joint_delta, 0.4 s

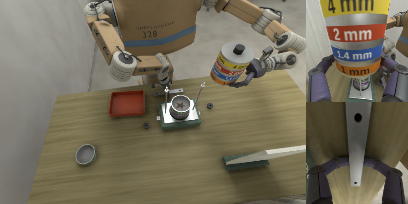R joints 84 -6 -120 105 -52 -20 25, 244 1 -2, 3 21 -98, -99 16 0, 23, tips 0 -21 129, 0 18 130. L joints 64 50 -53 83 -46 57 142, 442 154 350, -5 -100 0, -100 5 0, 91, tips 0 56 146, 0 -52 147. Torso joints 466. Base. Camera 720 -190 774, -49 8 -87, 27 96 -6

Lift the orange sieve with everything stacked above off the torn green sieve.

R499500499499501500499485t500506498i500490496 L508501494491495509495485t500462496i500555485 B500500500
